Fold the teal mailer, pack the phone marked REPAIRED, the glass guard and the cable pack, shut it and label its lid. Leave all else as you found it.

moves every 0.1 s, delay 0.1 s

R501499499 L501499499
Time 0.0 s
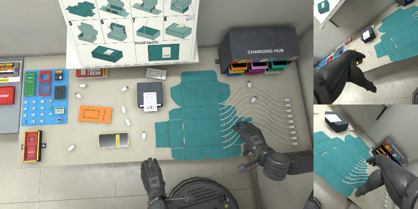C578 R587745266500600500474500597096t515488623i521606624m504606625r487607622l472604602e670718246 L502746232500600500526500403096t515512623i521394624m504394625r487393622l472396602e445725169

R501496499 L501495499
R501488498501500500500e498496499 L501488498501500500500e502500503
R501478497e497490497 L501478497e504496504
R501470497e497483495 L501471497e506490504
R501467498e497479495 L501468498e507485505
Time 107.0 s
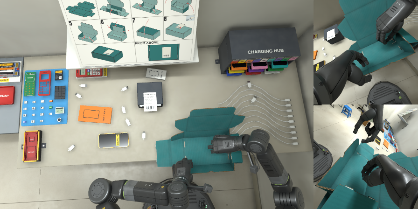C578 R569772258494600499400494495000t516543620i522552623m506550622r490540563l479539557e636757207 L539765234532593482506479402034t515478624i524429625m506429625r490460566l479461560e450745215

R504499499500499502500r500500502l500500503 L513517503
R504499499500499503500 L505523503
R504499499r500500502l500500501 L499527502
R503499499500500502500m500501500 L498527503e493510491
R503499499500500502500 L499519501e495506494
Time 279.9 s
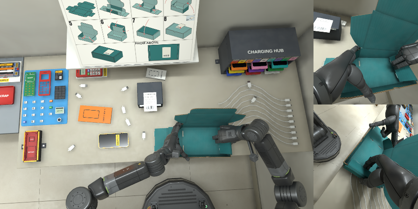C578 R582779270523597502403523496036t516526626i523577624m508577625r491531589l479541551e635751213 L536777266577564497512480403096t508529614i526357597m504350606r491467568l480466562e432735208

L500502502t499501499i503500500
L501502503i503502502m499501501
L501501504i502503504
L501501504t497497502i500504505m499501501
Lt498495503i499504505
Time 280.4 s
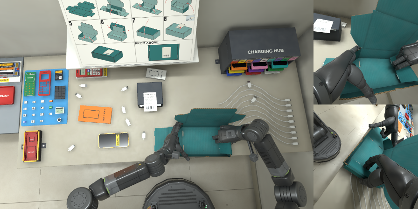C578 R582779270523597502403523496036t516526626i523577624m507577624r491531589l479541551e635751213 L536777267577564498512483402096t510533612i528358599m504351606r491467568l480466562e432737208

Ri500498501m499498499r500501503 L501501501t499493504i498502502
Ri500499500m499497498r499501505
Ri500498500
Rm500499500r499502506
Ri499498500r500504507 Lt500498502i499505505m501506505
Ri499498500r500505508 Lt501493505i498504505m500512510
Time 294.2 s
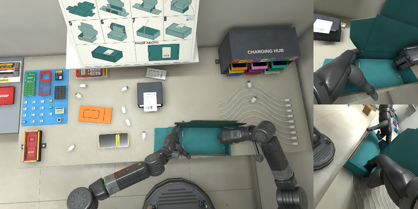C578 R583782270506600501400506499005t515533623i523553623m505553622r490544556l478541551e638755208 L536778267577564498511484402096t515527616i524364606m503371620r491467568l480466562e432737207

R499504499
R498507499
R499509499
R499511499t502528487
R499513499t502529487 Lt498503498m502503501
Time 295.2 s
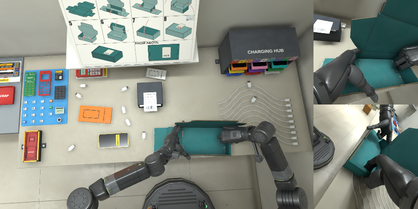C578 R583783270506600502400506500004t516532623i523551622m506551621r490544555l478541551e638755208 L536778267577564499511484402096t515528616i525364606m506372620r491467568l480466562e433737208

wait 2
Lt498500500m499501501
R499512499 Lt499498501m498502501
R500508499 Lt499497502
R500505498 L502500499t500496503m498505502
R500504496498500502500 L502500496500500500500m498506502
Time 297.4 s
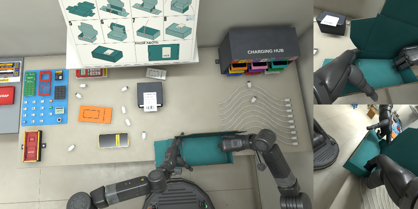C578 R584783261506600503400506492004t516532623i523551622m506551621r490544555l478541551e642756203 L537777254577564505519484403096t515529615i524364606m504371620r491467568l480466562e431743202

Lm501508505
Lt499499501m500509505
L502500499
hold
L502499499499501499500t499500500m499501499
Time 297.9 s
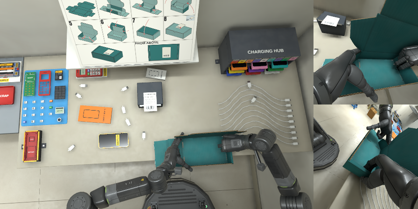C578 R583783261506600503400506492004t516532623i523551622m506551621r490544555l478541551e642756203 L537778254577564505519484403096t514529615i524365607m505372622r491467568l480466562e431743202

R500512499 L502498500497501499500t499501499m498499498
L502496501495501499500t499502498m498497497
L501495503493500500500t499503498m498501499
L499494506492500500500t500501500m498504501
L497493508491500500500t500499501m499508503
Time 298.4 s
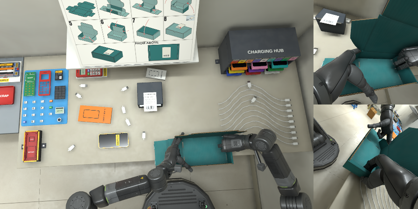C578 R584783261506600503400506492004t516532623i523551622m506551621r490544555l478541551e642756203 L537776255577564501519478404096t513531614i525365606m503370619r491467568l480466562e431742203

L490493509493501499500m500509505
R499511499 L482495507i501502502m502506505e487484496
L473496504m503505504
L467497499m502497500
L464496497501503504500m500494497
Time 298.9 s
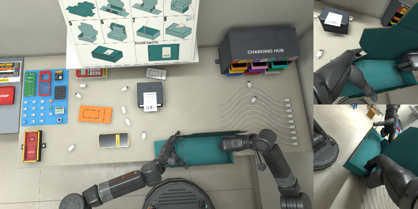C578 R584783261506600503400506493004t516532623i523551622m506551621r490544554l478541551e642756203 L530774257578563496518471406096t513529615i525368609m505379624r491467568l480466562e427735203

L464494495505508510500m499494496
Rm500496498 L466493495509514515500m499496497
L467493494510516517500
L467494494510516517500
L466493493510516517500e485477483
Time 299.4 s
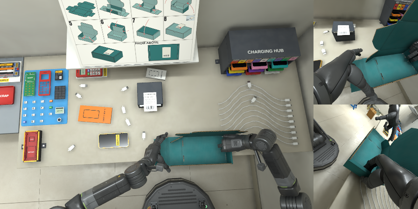C578 R583783261505600503400506493004t516533623i523552622m506552621r490544554l478541551e642756203 L513771254563577491506484401096t513529615i526368609m504372620r491467568l480466562e416726194

L473495495508513514500e488481486
L485496498505508508500
hold
hold
hold
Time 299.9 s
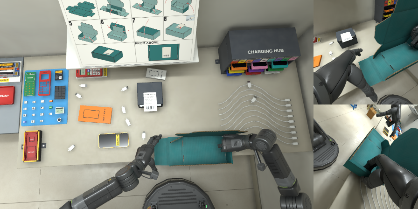C578 R583783261505600503400506493004t516533623i523552622m506552621r490544554l478541551e642756203 L503770252549587491493494400096t513529615i526368609m504372620r491467568l480466562e412719189

hold
hold
L500501503
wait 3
Lt502483508i498522514m502518506r499493499l499496497
Lr500495496
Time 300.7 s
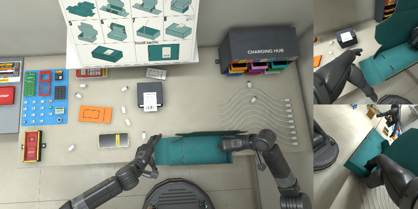C578 R583783261505600503400506493004t516533623i523552622m506552621r490544554l478541551e642756203 L503770252549587491493493400096t513529615i526368609m504372620r491467568l480466562e412719189

Lm502515504r500495497
Li500511505m500508500r500498500l500499500
Ll500499501
hold
Lm500501500
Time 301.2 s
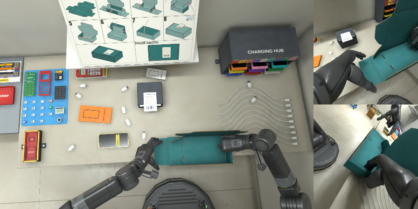C578 R583783261505600503400506493004t516533623i523552622m506552621r490544554l478541551e642756203 L503770252549587491493493400096t515512623i524394624m506393625r490460566l479462559e412719189

Ll500499500
hold
R500510499 L500500500t500496501i500504501m500504500
R500507499 L499501496500501500500t500495501i500505501m500505500
R500505499498500500500 L497502492500502499500i500505501m500505500
R499505499498499499500 L496502489t500494500i500505500m500505500
R499505499498498499500 L495502487500502499500t500494500i500505500m500505500
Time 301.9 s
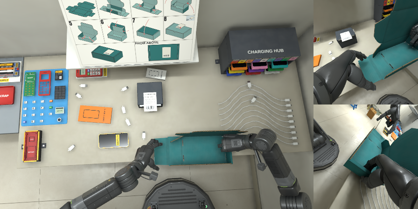C578 R584783261506600502400506493004t516534623i523553623m506552621r490544555l478541551e642756203 L503771250549586490492494401093t515507624i524400626m506399625r490460566l479461559e411719188

R499505498498498498500 L496502486501502499500t500494500m500505500
R499505498499498498500 L496503485501502499500t499494500i500504500m500505500
R499505498499498498500 L497503484501503499500t500493500i500504500m500505500
R500505498499498499500 L497503483500503498500t500493500i500504500m500505500
L498504483500503498500t500494500i500504500m500505500
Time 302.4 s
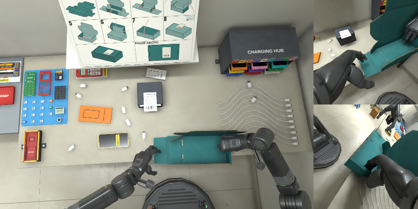C578 R583783261509600502401509489004t516534623i523554623m506552621r490544555l478541551e641755204 L501772243550586490488495401075t515497624i524407626m506406625r490460566l479461559e408719181

R499506498 L499505482t500494500i500504500m500505500
R499509498 L500505481501503499500t500495500i500504500m500505500
R500511498 L502505480501503499500t500495500i500504500m500505500
R500511498 L503506481501503499500t500495500i500504500m500505500
L506507481500503499500t500496500i500505500m500505500
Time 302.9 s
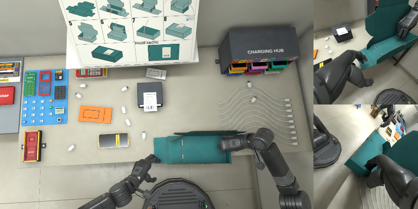C578 R583783261509600503401509489004t516534623i523553623m506552621r490544555l478541551e641755204 L501774234552585488483497401061t515489624i524413626m506414625r490460566l479461559e406719175

L507507483500503498500t500496500i500504500m500505500
L509506484501503498500t500496500i500505500m500505500
L510506486501503498500i500505500m501505500
L512506488501503499500t500497500i500505500m501505500
L513505492500503499500t500497500i500505500m500505500
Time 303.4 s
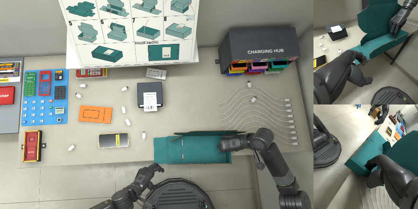C578 R583783261509600503401510489004t516534623i523553623m506552621r490544555l478541551e641755205 L504777226554583487479498402048t515484624i524421626m506422625r490460566l479461559e405721172

L514505494500503499500t500497500i500505500m500505500
L515504498500503498500t500497500i500505500m500505500
L516504500501503499500t500497500i500506500m500505500e506507514
L517503503501502499500t500497500i500506500m500505500
L517502504t500496500i500506500m500505500
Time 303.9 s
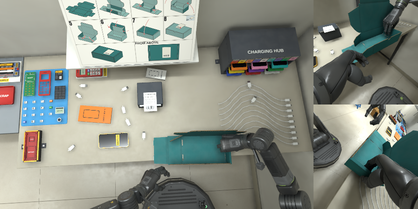C578 R583783261509600503401510489004t516534623i523553623m506552621r490544555l478541551e641755205 L511780224555582485474500403036t515480624i524429626m506429625r490460566l479461559e407725176

L517502506i500506500m500505500
L516501507t500496500i500506500m500505500
L516502508t500496500i500506500m500505500
L516502508t500496500i500506500m500505500
L515501508t500496500i500506500m500505500
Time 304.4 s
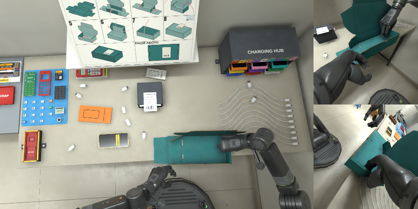C578 R583783261509600503401510489004t516534623i523553623m506552621r490544555l478541551e641755205 L519781226555582485473500404022t515474624i524438626m506437625r490460566l479461559e412730184

L513500506t500496500i500506500m500505500
L508500504t500496500i500506500m500505500
Lt500496500i500506500m500505500
Lt500495500i500506499m500505500
Lt500495500m500505500
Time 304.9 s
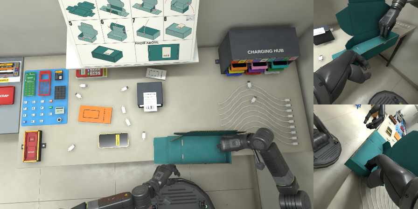C578 R583783261509600503401510489004t517534623i523553623m506552621r490544555l478541551e641755205 L523781228555582485474500404008t515469624i524446626m506445625r490460566l479461559e415733189

Lt500495500m500504500
Lt500495500
Lt499495500
Lt499495500
L499500500t500495500
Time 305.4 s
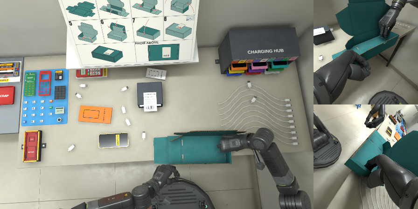C578 R583783261509600503401510489004t516534623i523553623m506552621r490544555l478541551e641755205 L523781228555582485474500404000t515461624i524450625m506449625r490460566l479461559e415733189

Lt501495499i499502500m500503499
Lt502485494i498507497m499508496r500499498l500500498
Lt503476489i496512495m499512493r500500497l501500497
Lt501486494i498507497m499506496l501499497
L499500506500501500500t500496498i499502499m499502499r500500497l501499497
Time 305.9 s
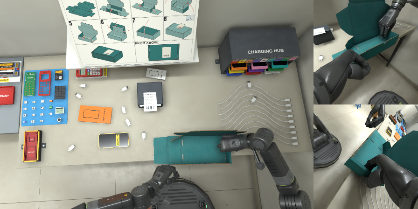C578 R583783261509600503401510489004t516534623i523553623m506552621r490544555l478541551e641755205 L523781228555582485473500404000t516457624i523450625m507451624r490460564l479461557e415733189

L492502524500504500500t500498500i500502500m499500500r500500497
L486504541500506500500t500499499i500501500m499500500r500500497l500500498e502477514
L488502547500505500500r500499498l500500498
L497500541l500500499
L509499533
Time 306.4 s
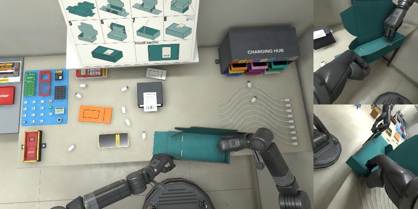C578 R583783261509600502401509489004t517535623i523554623m506552621r490544555l478541551e641755205 L519782242554582481467500405000t515459624i523451625m506451625r490459560l479460554e416726193

L516499528500501500500l500500501
L524499523500506500500r499500501
L525499518500511500500
L519499511500509500500m501501500
hold
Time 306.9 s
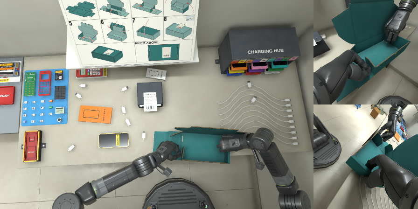C578 R583783261509600502401509489004t517535623i523555623m506552621r490544555l478541551e641756204 L528782253552582476458500409000t514460624i523453625m506451625r490459561l478460555e426723207

hold
hold
hold
Li501498500
L501500499
hold
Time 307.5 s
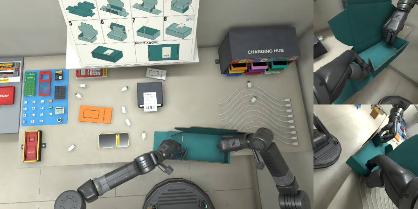C578 R583783261509600502401509489004t517535623i523555623m506552621r490544555l478541551e641756204 L528782254552582476458500409000t515460624i523452625m506451625r490459561l478460555e426723207

hold
hold
L507501508500508501500e511500510
L514501516500516501500e520504517
L521499514500519500500t500497499e525507519
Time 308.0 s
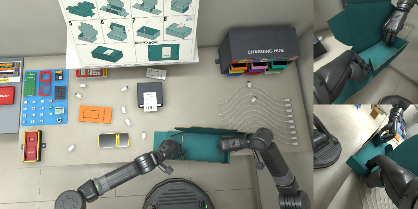C578 R583783261509600502401509489004t517535623i523555623m506552621r490544555l478541551e641756205 L529782254551582474455500411000t515460624i523453625m506451625r490459561l478460555e427723208

L523498500500515499500e520508514
L522499487500511499500e513505509
L519500481500509500500
L516500479
L512499479500501500500m500502500
